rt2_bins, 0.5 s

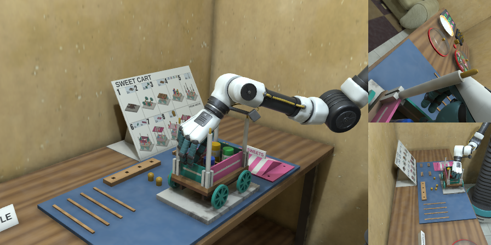R 576 -328 154, 15 -21 -97, 86 51 2, 13, tips 15 33 124, 24 61 126, 6 61 125, -10 40 66, -21 39 60. Base. Camera 928 579 617, -32 -88 -34, -95 32 3

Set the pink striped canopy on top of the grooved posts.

0 114 121 188 131 130 131 183 128 122 128 128 134 128 128 134 128 128 128 128 128 128 128 128 128 128
